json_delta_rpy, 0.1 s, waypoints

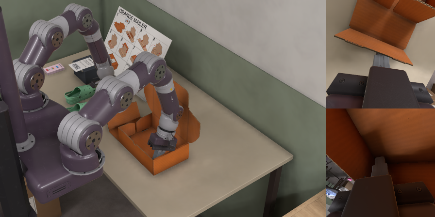R 387 -99 23, -39 -6 -92, 90 -23 -37, 0. L 437 236 48, 1 -42 -91, -98 -19 8, 0. Base. Camera -445 -1254 1349, 48 64 -60, 80 -60 0

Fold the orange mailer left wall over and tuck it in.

{"right": {"position": {"x": -5.2, "y": -0.9, "z": -12.6}, "rotation": {"roll": 1.1, "pitch": 4.9, "yaw": 0.6}}, "left": {"position": {"x": 0.3, "y": -37.7, "z": 30.5}, "rotation": {"roll": 9.7, "pitch": 0.6, "yaw": -0.2}}, "base": {"forward": 0.0, "left": -0.3, "turn_left": 0.0}}
